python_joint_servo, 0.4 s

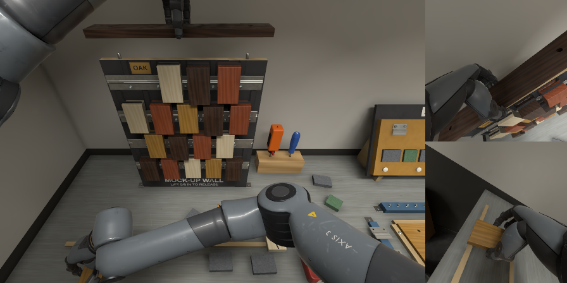R joints 68 -1 -91 85 53 -41 30, 326 317 69, -10 1 -99, 15 99 -1, 32, tips 15 12 123, 26 78 125, 6 44 68, -13 41 59. L joints 100 43 -52 78 70 -98 51, 661 74 579, 0 0 -100, -100 0 0, 52, tips 17 -11 123, 27 -80 125, 6 -80 125, -16 -80 121. Torso joints 712. Base. Head 0 40. Camera 136 1 676, 77 0 -64, 0 -100 0
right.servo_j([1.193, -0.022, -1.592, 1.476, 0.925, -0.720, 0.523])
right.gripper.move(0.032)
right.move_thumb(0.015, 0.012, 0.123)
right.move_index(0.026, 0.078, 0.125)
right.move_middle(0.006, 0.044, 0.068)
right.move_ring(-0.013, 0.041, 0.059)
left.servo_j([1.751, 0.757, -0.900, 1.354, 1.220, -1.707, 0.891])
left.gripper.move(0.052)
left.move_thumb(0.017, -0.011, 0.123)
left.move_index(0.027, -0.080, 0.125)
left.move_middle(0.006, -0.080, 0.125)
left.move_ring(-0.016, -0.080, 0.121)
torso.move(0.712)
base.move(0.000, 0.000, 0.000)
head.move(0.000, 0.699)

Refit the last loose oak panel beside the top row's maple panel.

right.servo_j([1.345, 0.141, -1.530, 1.746, 0.700, -0.915, 0.641])
right.gripper.move(0.017)
right.move_thumb(0.018, 0.033, 0.121)
right.move_index(0.024, 0.057, 0.121)
right.move_middle(0.006, 0.044, 0.065)
right.move_ring(-0.013, 0.042, 0.057)
left.servo_j([1.752, 0.758, -0.899, 1.355, 1.221, -1.710, 0.891])
left.gripper.move(0.037)
left.move_thumb(0.019, -0.038, 0.118)
left.move_index(0.028, -0.065, 0.123)
left.move_middle(0.005, -0.070, 0.122)
left.move_ring(-0.019, -0.078, 0.121)
